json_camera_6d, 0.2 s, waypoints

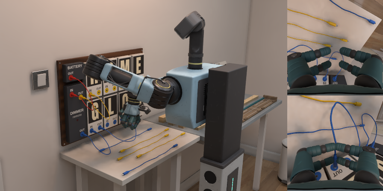R -102 159 1878, -34 93 -13, -54 -31 -78, 0, tips 19 -4 107, 19 6 107, -19 10 106, -19 -10 106. L -69 171 1650, -15 98 16, -35 10 -93, 16, tips 19 16 108, 19 -16 108, -19 -16 108, -19 17 108. Base. Camera 741, 1 -96 -27
{"right": {"position": [-0.102, 0.159, 1.878], "rotation": [0.767, 0.195, -0.611, -0.544, -0.307, -0.781], "gripper": 0.000, "thumb": [0.019, -0.004, 0.107], "index": [0.019, 0.006, 0.107], "middle": [-0.019, 0.010, 0.106], "ring": [-0.019, -0.010, 0.106]}, "left": {"position": [-0.069, 0.171, 1.650], "rotation": [0.927, 0.192, -0.323, -0.346, 0.101, -0.933], "gripper": 0.016, "thumb": [0.019, 0.016, 0.108], "index": [0.019, -0.016, 0.108], "middle": [-0.019, -0.016, 0.108], "ring": [-0.019, 0.017, 0.108]}, "base": [0.000, 0.000, 0.000]}

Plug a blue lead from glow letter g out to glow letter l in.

{"right": {"position": [-0.132, 0.193, 1.860], "rotation": [0.765, 0.202, -0.612, -0.543, -0.309, -0.781], "gripper": 0.000, "thumb": [0.019, 0.009, 0.094], "index": [0.019, -0.014, 0.087], "middle": [-0.019, -0.009, 0.088], "ring": [-0.019, 0.009, 0.088]}, "left": {"position": [-0.066, 0.186, 1.600], "rotation": [0.963, 0.156, -0.221, -0.241, 0.120, -0.963], "gripper": 0.010, "thumb": [0.019, 0.017, 0.109], "index": [0.019, -0.017, 0.109], "middle": [-0.019, -0.017, 0.109], "ring": [-0.019, 0.017, 0.109]}, "base": [0.000, 0.000, 0.000]}
